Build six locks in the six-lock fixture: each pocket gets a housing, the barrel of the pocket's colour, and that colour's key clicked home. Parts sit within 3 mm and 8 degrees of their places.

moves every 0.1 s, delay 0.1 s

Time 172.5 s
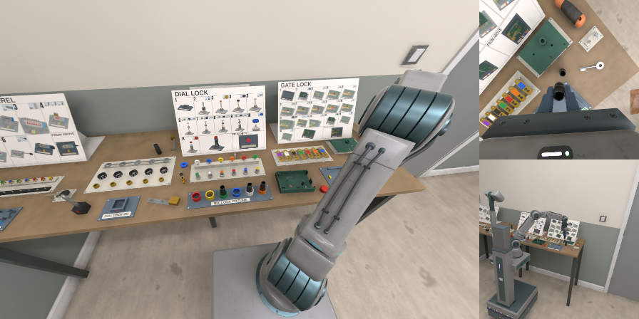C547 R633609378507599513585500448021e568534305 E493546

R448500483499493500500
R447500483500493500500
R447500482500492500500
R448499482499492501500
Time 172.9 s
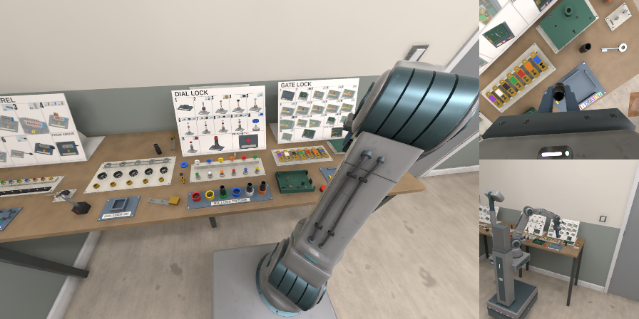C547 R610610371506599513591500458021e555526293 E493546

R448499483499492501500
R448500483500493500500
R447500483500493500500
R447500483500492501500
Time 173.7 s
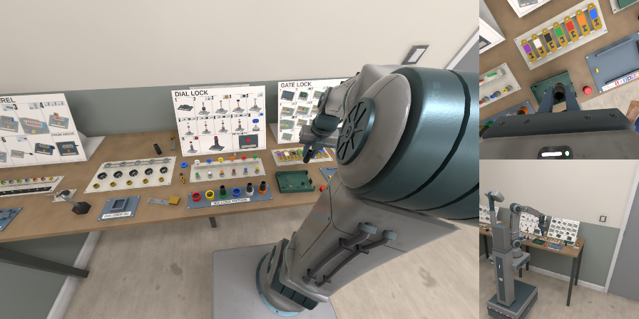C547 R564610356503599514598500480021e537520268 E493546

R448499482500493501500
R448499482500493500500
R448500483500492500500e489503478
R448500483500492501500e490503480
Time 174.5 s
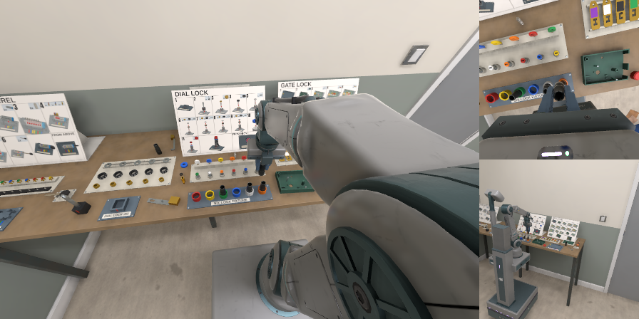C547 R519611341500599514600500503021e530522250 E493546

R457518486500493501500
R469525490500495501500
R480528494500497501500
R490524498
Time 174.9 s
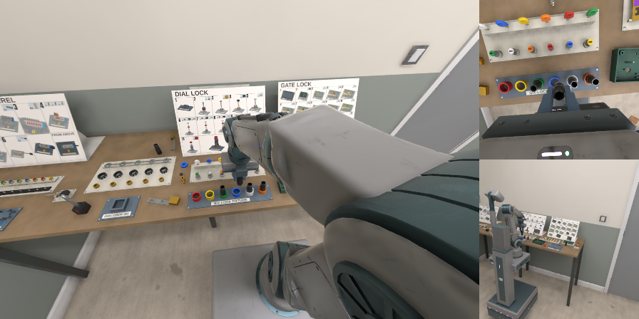C547 R503620335499599514599500511021e531522254 E493546

R497516499
R500507499
hold
hold
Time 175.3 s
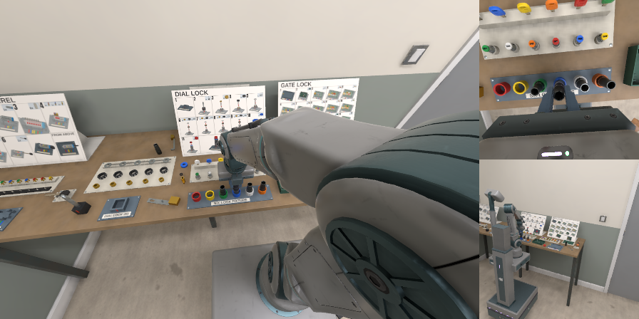C547 R501625335498599514599500512021e531521257 E493546

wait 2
R501504501
R501509501
R501512501
R500512500
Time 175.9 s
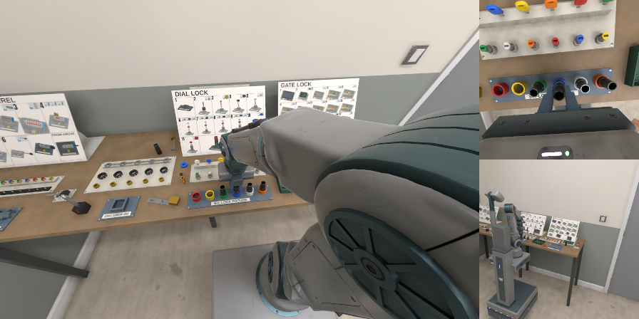C547 R501628335498599514599500512021e531521260 E493546

R500511500
R500510500
R500507500
R500504500
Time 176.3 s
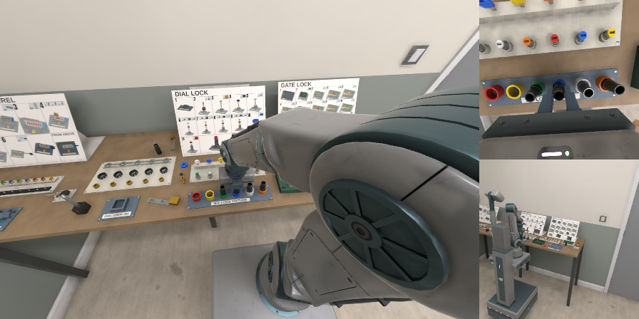C547 R501633335498599514599500512021e531521264 E493546

hold
hold
R500502501500500500523
hold
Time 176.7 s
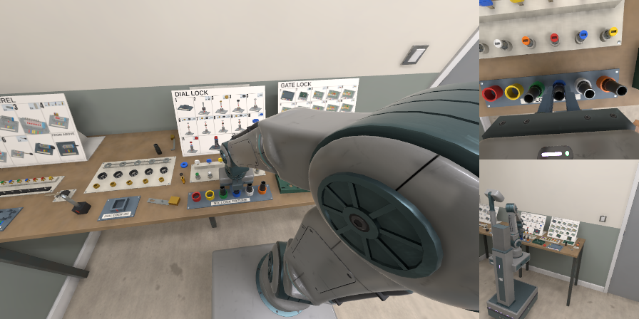C547 R501633335498599514599500512030e531521264 E493546

hold
hold
R500495499
R500487500
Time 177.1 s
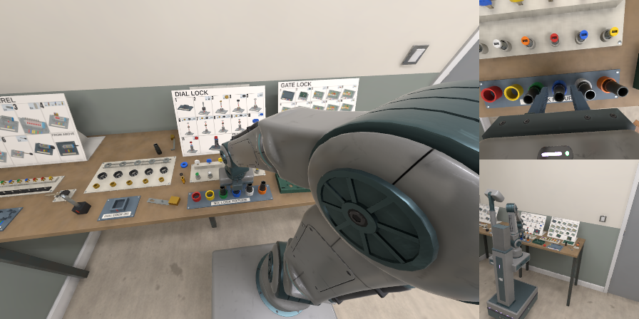C547 R501633335498599514599500512044e531521263 E493546

R502478500
R506471501
R513474504
R521486507499500500500
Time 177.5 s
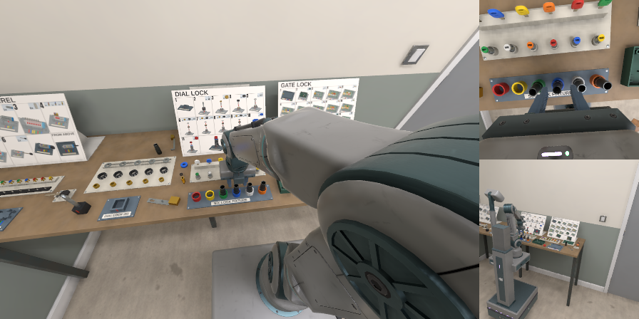C547 R504622336498599514599500512044e531521255 E493546

R532495512
R544499515498500499500
R551500516
R552500518498500500500
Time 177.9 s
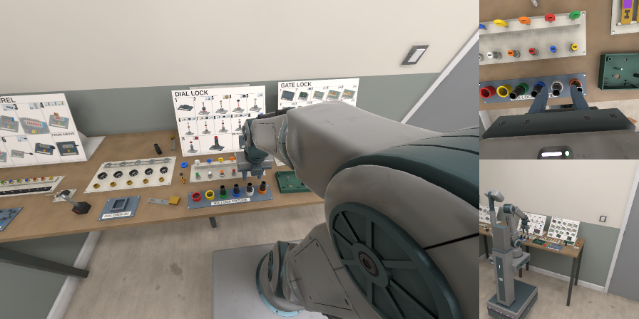C547 R521621342498599512599500512044e532521257 E493546

R553500518
R553500518499500499500
R552500517499500499500
R552500518499500499500
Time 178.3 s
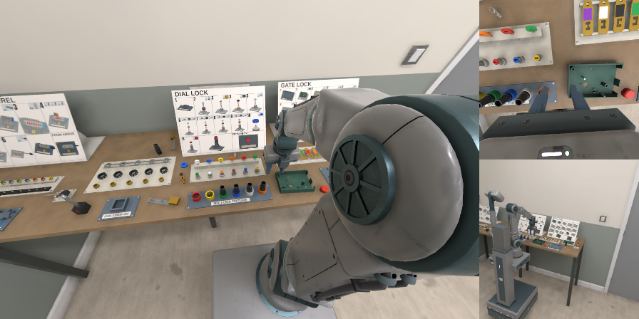C547 R544621349498599510599501512044e536520267 E493546

R553500518498501499500
R553500518
R552500518499500499500
R552500517
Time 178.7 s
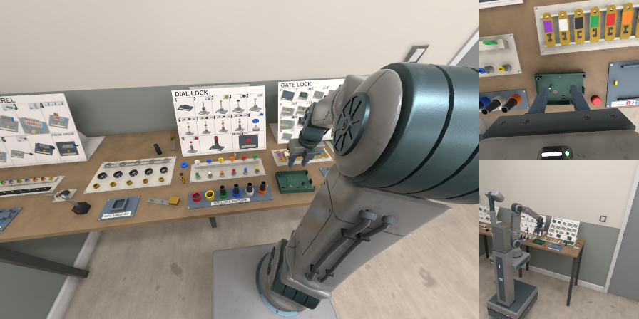C547 R567621357498600508599501512044e542521279 E493546

R552500517499500500500
R552500518498500500500
R552500518e526510528
R552500518499500499500
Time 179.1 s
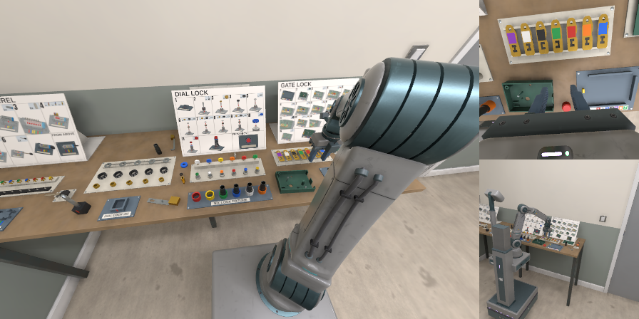C547 R589621365498600505599501512044e552525292 E493546

R552500517499500499500
R551501518499500499500
R552501517499501499500
R552501517499501500500
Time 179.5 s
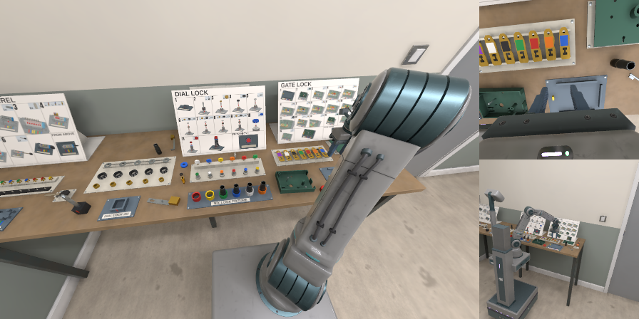C547 R612621372499600503599500512044e564532304 E493546

R552501518499500500500
R552501518499500499500
R549502516499500499500
R542503514
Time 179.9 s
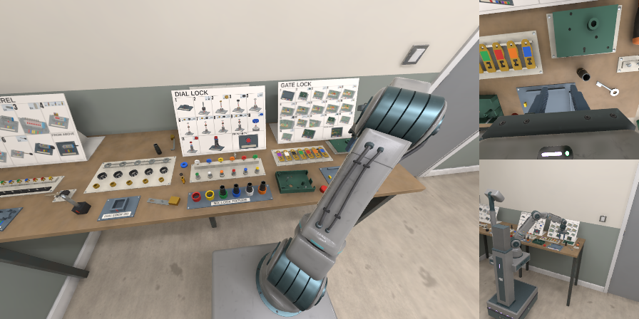C547 R634621380499600501599501512044e578544315 E493546

R533503511499500500500
R521503507
R511503503500500499500
hold
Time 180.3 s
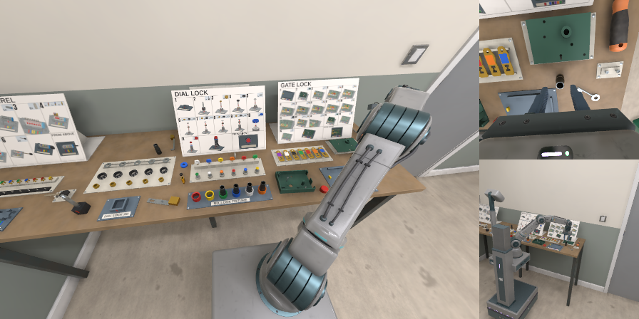C547 R645623383499600500599501512044e585552320 E493546

hold
hold
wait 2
R499506501
R499512501
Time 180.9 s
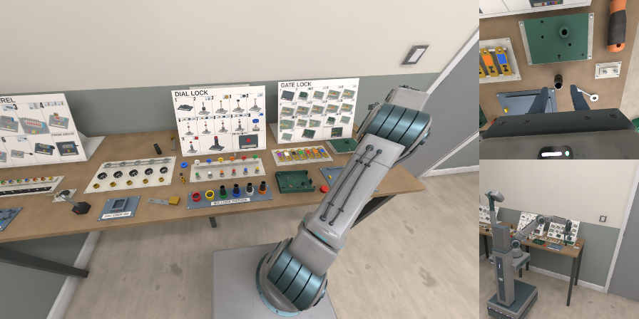C547 R645623383500600500599500512044e585552320 E493546

R499520500
R499524500
R499520500
R500512500
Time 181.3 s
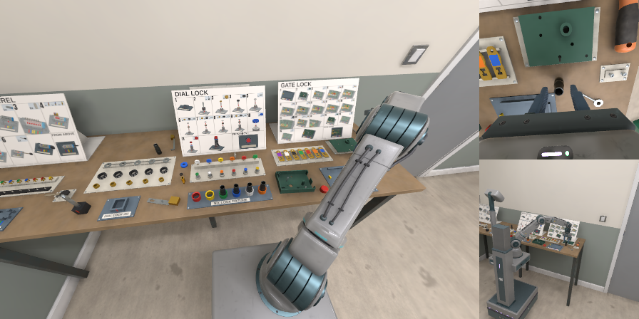C547 R644632383500600500599500512044e585553321 E493546

R500505500
hold
hold
hold
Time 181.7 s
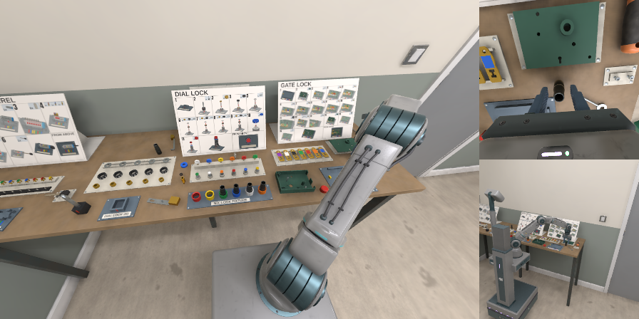C547 R644634383500600500599500512044e586554321 E493546

R500499498500500500489
R501500497500500500460
R501500498500500500466
hold
hold
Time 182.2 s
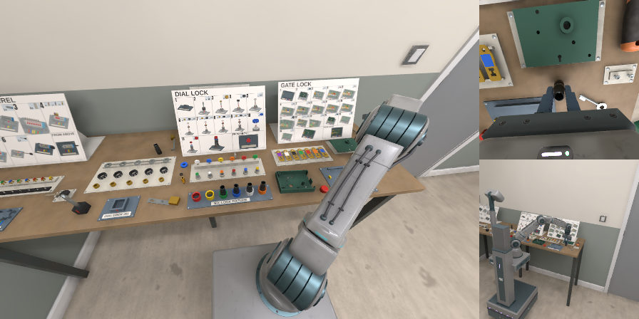C547 R645634382500600500599500512023e586553321 E493546

R500499500
R500492500
R499482500
R495469498
R489460497
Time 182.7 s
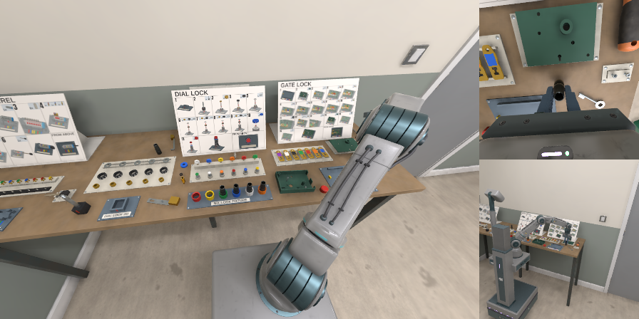C547 R644629382500600500599500512023e584551319 E493546

R480461494
R471469491
R461480488
R454490486
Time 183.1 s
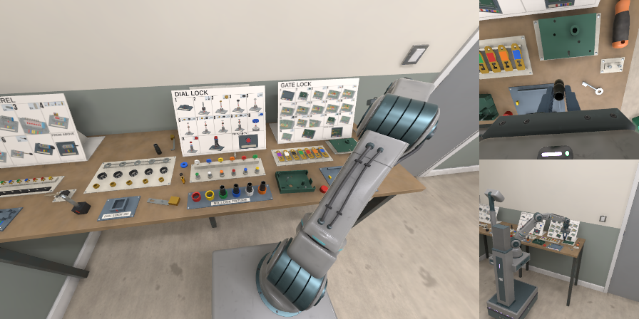C547 R634614379500600501599500512023e574541313 E493546

R450496485
R448499484
R448499484
R448499484
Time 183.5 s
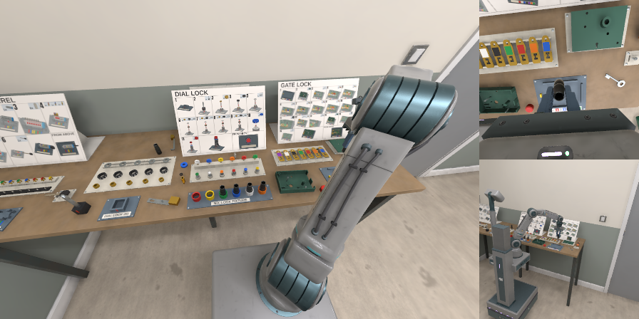C547 R612613373500600501599500512023e561530302 E493546

R448500484
R448500484
R448499484
R448499485
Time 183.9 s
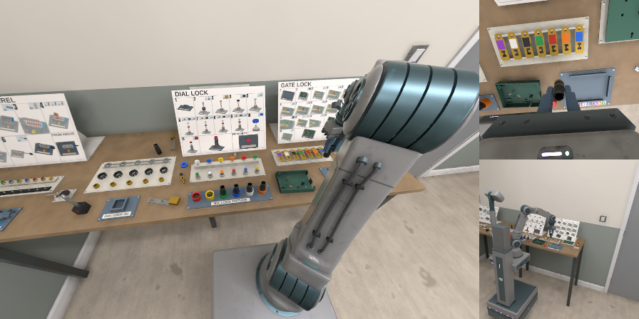C547 R590612366500600501599500512023e549524290 E493546

R448500485
R448500484
R448500484
R448499484
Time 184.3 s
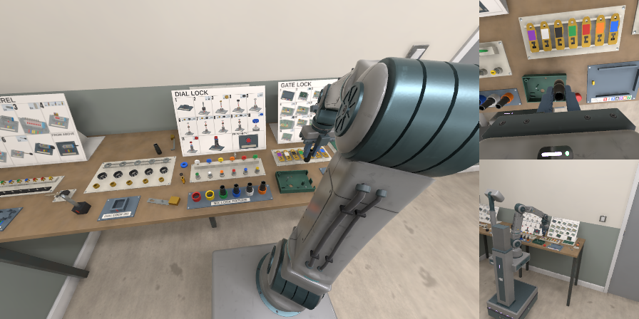C547 R567612359500600501599500511023e541521279 E493546

R449499484
R449500484
R448500484
R448500485
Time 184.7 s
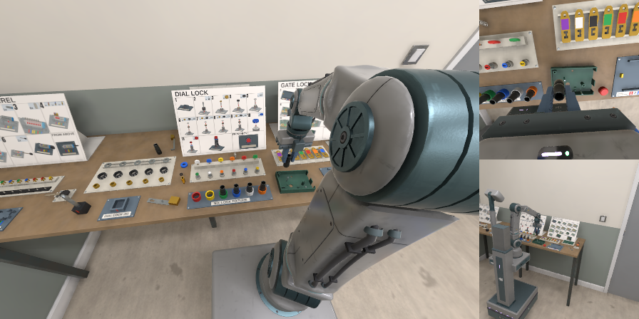C547 R545612352500600500599500511023e536520270 E493546

R448499485
R448500484
R448500484
R449500484
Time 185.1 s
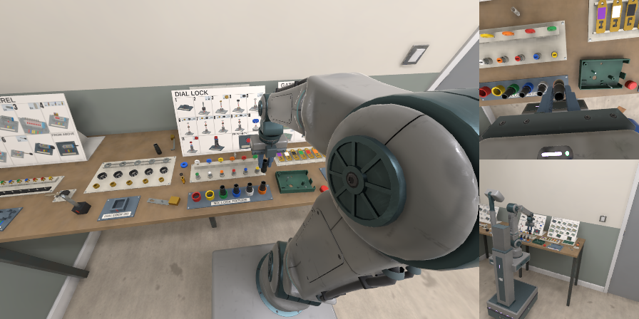C547 R522612345500600500599500511023e534521264 E493546

R449499485
R448500485
R448500485
R448501484
